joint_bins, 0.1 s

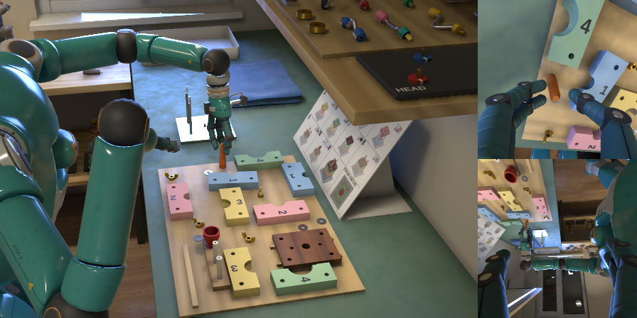R joints 41 67 39 128 132 -101 -105, 302 -243 332, 8 76 -64, -100 10 -1, 126, tips 0 -75 146, 12 74 147, -12 74 147. L joints 90 56 -59 89 -93 87 -28, 562 163 79, 2 -13 -99, 19 -97 13, 30, tips 0 24 146, 12 -23 147, -12 -23 147. Torso joints 416. Base. Camera 255 -1190 877, 22 83 -52, 97 -25 0

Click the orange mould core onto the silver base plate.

128 128 128 128 128 128 128 255 128 128 128 128 128 128 128 128 128 127 127 127 127 127 126 128 61 128 128 128 128 128 128 128 128 128 128 128 128 128
